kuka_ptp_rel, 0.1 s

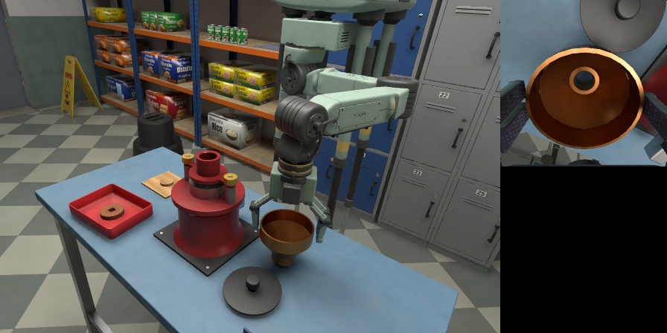R joints -74 95 88 88 85 93 137, 715 282 87, 0 0 -100, 48 -88 0, 120. Torso joints 607. Camera 1177 531 512, -70 -54 -47, -63 78 5

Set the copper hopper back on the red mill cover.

; hold
